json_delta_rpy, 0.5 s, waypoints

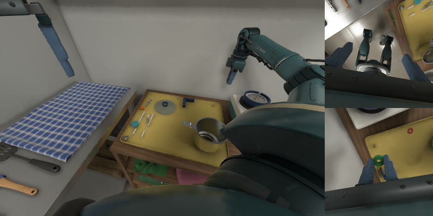R 362 -668 995, 0 0 -100, -60 80 0, 21. L 353 36 1225, 0 0 -100, 0 -100 0, 110. Base. Head -35 42. Camera 100 -45 1310, 61 -43 -67, -57 -82 0

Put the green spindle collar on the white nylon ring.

{"right": {"position": {"x": -1.7, "y": -2.3, "z": -1.0}, "rotation": {"roll": 0.3, "pitch": -0.3, "yaw": -0.1}, "grip": 0.12}, "left": {"position": {"x": -2.0, "y": -2.9, "z": 0.8}, "rotation": {"roll": 0.2, "pitch": -0.1, "yaw": 0.0}}, "base": {"forward": -31.2, "left": -32.1, "turn_left": -8.5}}
